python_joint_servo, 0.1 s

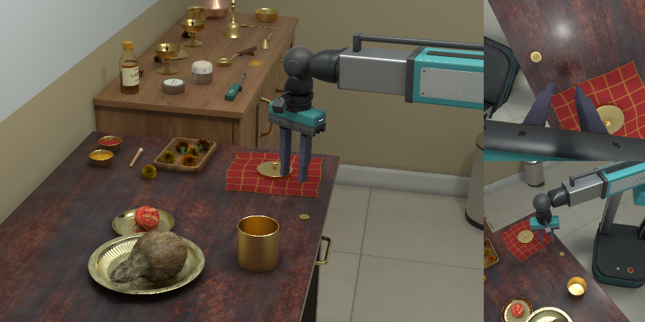R joints 59 87 127 0 -86 -75, 385 -554 71, 0 -1 -100, 28 -96 1, 41. Torso joints 608. Camera 1410 786 885, -50 -76 -42, -84 54 1
arm.servo_j([1.026, 1.510, 0.127, -0.002, -1.506, -1.307])
arm.gripper.move(0.041)
torso.move(0.608)

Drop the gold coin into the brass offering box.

arm.servo_j([0.966, 1.489, 0.098, 0.002, -1.489, -1.248])
